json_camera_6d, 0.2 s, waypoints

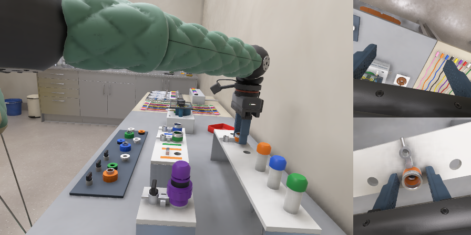R 183 55 621, -6 96 26, 0 -26 96, 44. L -301 -360 1113, -7 96 26, -13 -27 95, 110. Base. Camera 335, 7 -96 -26
{"right": {"position": [0.183, 0.055, 0.621], "rotation": [-0.998, -0.061, -0.018, -0.001, -0.264, 0.964], "gripper": 0.044}, "left": {"position": [-0.301, -0.360, 1.113], "rotation": [-0.989, -0.031, -0.147, -0.133, -0.268, 0.954], "gripper": 0.110}, "base": [0.000, 0.000, 0.000]}

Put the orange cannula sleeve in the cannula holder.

{"right": {"position": [0.183, 0.056, 0.621], "rotation": [-0.998, -0.063, -0.018, -0.001, -0.264, 0.964], "gripper": 0.044}, "left": {"position": [-0.300, -0.359, 1.114], "rotation": [-0.989, -0.033, -0.147, -0.133, -0.268, 0.954], "gripper": 0.110}, "base": [0.000, 0.000, 0.000]}
